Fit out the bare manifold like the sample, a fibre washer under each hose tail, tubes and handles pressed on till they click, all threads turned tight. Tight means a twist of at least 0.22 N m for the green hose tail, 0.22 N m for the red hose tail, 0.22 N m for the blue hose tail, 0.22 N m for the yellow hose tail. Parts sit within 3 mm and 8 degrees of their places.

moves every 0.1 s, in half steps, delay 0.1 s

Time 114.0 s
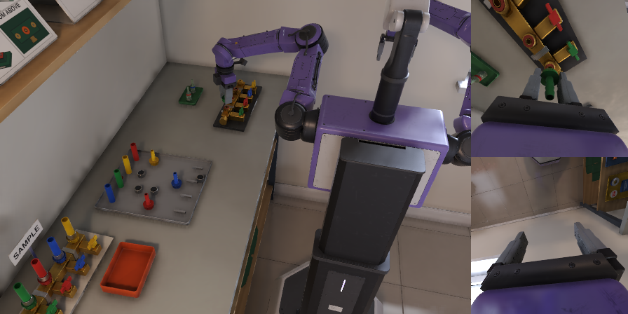C543 R645691588500600500403500526094e680639511 L488736589500600501545501411035e560654554

L500528498
L500522498
L500518500
L500516500e499514506
L500514500
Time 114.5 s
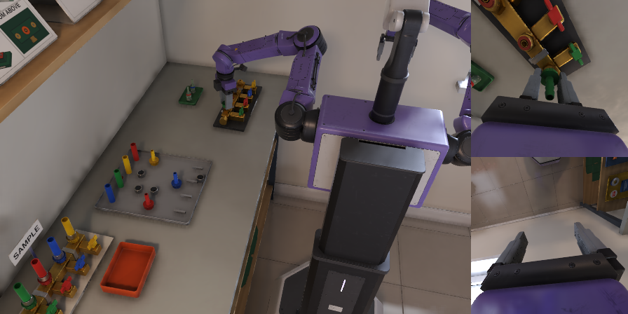C543 R645691588500600500403500526094e680639511 L489742589500600500545500411035e559657556

L500512500
L500510500
hold
hold
hold
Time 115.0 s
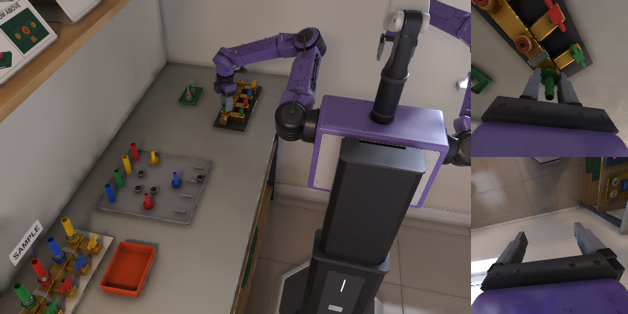C543 R645691587500600500403500526094e680639511 L489745589500600500545500411035e559659557

L500504500500544500500
L500504500500590500500e500502500
L500504500500620500500
L500504500500624500500e502504502
L500504500500624500500
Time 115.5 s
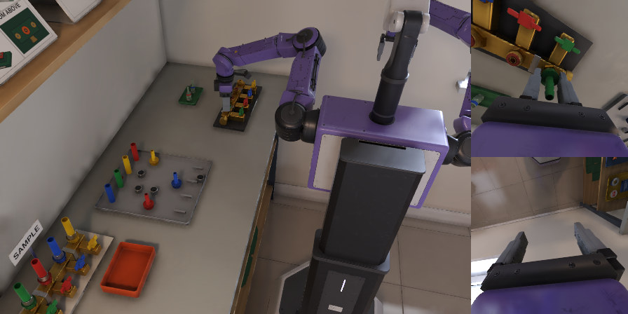C543 R645691587500600500403500526094e680640511 L489745589500600500492500400035e559658557

L500502498502626500500e502504502
L500502498502626500500
L500502498502626500500e502502500
L500502498502626500500
L500502498500626500500e500500500
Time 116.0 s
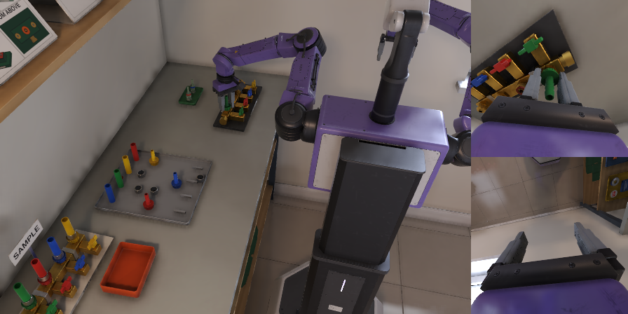C543 R645691588500600500403500526094e680640511 L489745589500600500411500454035e559658557

L500502498500624500500
L500502498500624500500e500502502
L500502498500624500500
L497502496500626500500e500504502
L497502496500626500500
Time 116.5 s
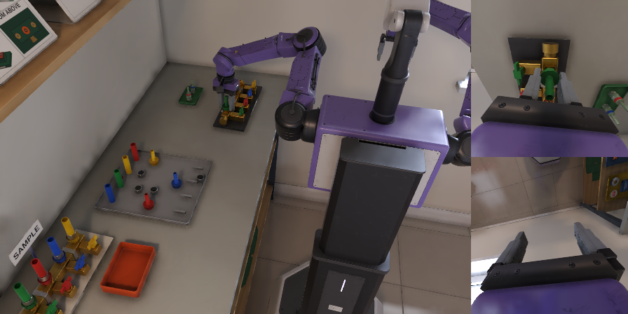C543 R645691588500600500403500526094e680639511 L489745589500600500414500551035e559658557

L498502498500624500500e500502500
L498502498500624500500e500502500
L498502498502624500500
L498502498502624500500e500500500
L498502498502616500500
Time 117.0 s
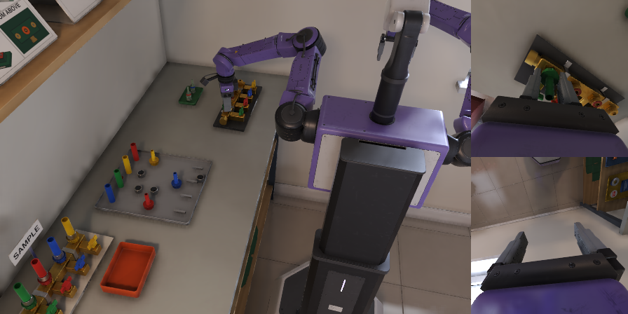C543 R645691588500600500403500526094e680640511 L489745589501600500497500600035e559658556

L496502499502580502500
hold
hold
hold
L498502500500500500512
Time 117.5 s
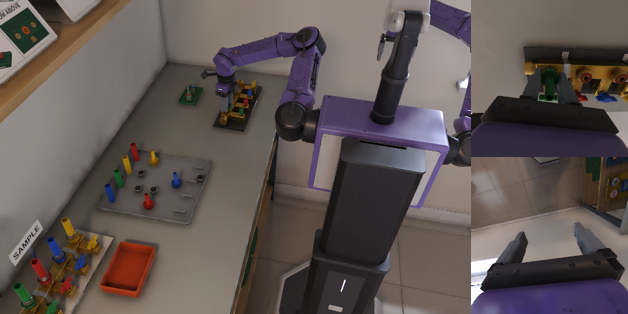C543 R645691588500600500403500526094e680640511 L489745589500600500542500591035e559658556

L498502500500492500500
L500502500500452500500e506506501
L500500500500408502500
L502498500500380502500e506504501
L502498502500374500500
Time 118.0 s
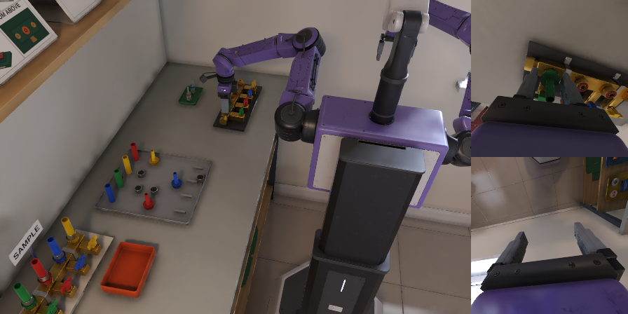C543 R645691588500600500403500526094e679640511 L489745589500600500505500600047e559658556

L500500500500372500500e502502502
L498500500500372500500
L500500500500372500500e502504502
L500500500500372500500
L500500500500372500500e502504500
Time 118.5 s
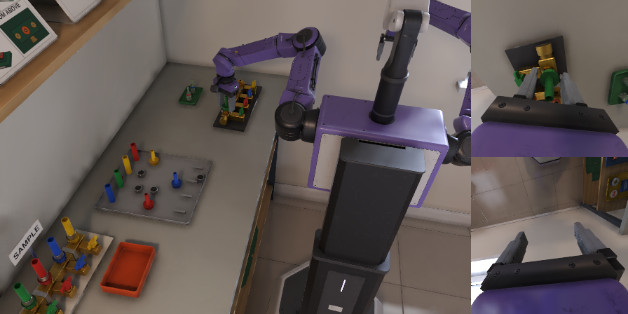C543 R645691588500600500403500526094e680639511 L489745589500600500417500555047e559658557

L500500500500372500500
L500498500500372500500e504502499
L500498500500370500500
L500500500500370500500e502504502
L502500500500372500500
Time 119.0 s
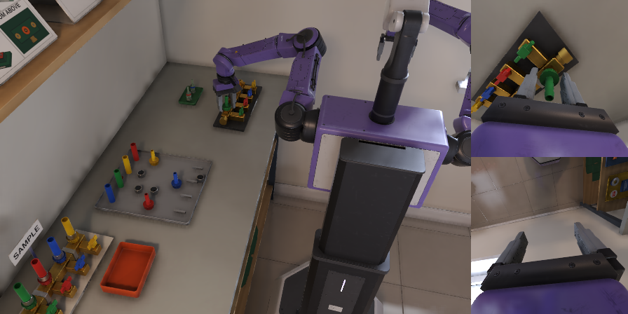C543 R645691588500600500403500526094e680639511 L489745589500600500411500455047e559659557

L500500500500372500500e502504502
L500500500500372500500
L500500500500372500500e502504502
L500500500500372500500
L500500500500372500500e502502500
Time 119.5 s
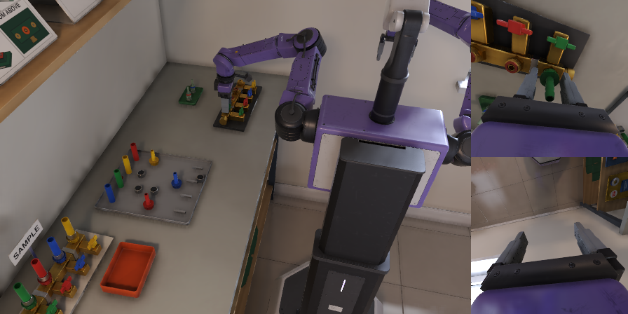C543 R645691588500600500403500526094e680639511 L489745589500600500494500400047e559659557

L500500500500372500500
L500500500500372500500e502502500
L500498500500372500500
L500500500500372500500e504504501
L502500500500378500500
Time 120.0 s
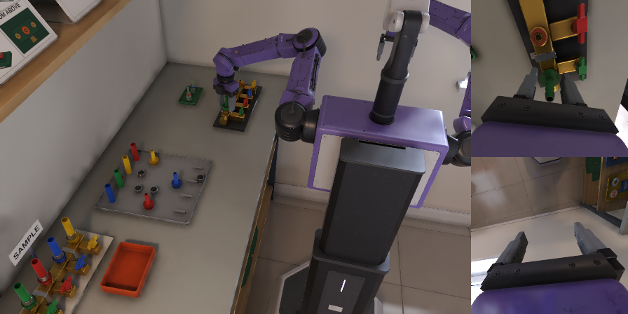C543 R645691588500600500403500526094e680640511 L489745589500600500583500444047e559659557

L502500500500418500500
L500500498500462500500
hold
L500500500500498500460
L500498500500500500460
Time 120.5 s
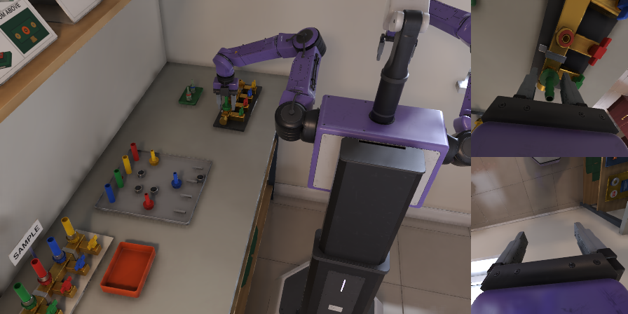C543 R645691588500600500403500526094e680639511 L489745589500600500599500488047e559659557

L500498500500500500462
hold
L500498500500508500500
L500498500500544500500e504504501
L500498500500584500500
L500498500500610500500e504502499
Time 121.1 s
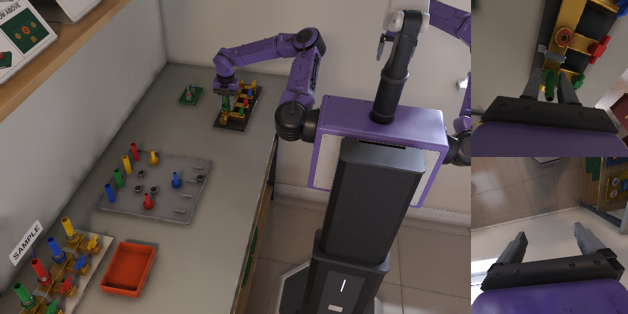C543 R645691588500600500403500526094e680639511 L489745589500600500598500480035e559659557

L500498500502618500500
L500498500502618500500e502502500
L500498500500618500500
L500498500500618500500e502500500
L500498500500620500500e502500500
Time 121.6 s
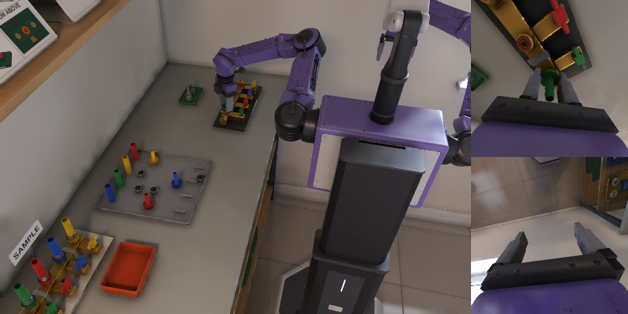C543 R645691588500600500403500526094e680640511 L489745589500600500542500409035e559659557

L500498500500620500500
L500498500500618500500e502500500
L500498500502618500500
L500498500500618500500e502502500
L500498500500620500500
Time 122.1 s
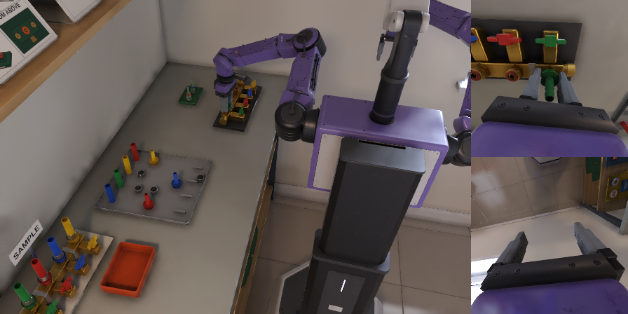C543 R645691588500600500403500526094e680639511 L489745589500600500450500414035e559659557

L500498500500620500500e502502500
L500498500500618500500
L500498500500618500500e502500500
L500498500500618500500e500500500
L500498500500620500500
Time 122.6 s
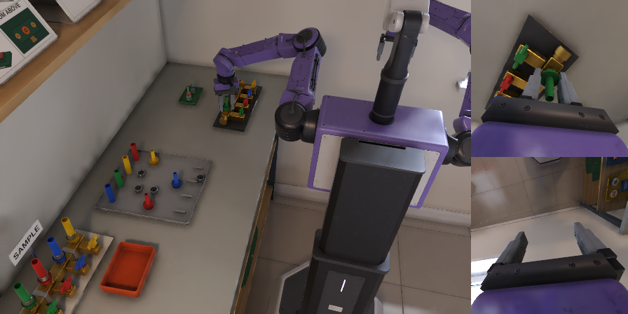C543 R645691588500600500403500526094e680640511 L489745589500600500400500492035e559659557

L500498500500620500500e500498500
L500496500500618500500e500500500
L500496500500618500500
L500496500500618500500e500500500
L500496500500620500500
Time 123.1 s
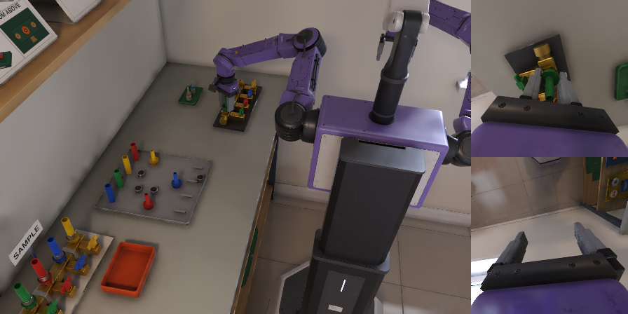C543 R645691588500600500403500526094e680640511 L489746589500600500437500578035e559659556

L500496500500620500500e500500500
L500496500500618500500
L500496500500612500500e500500500
L500496500500576500500
L500496500500536500500
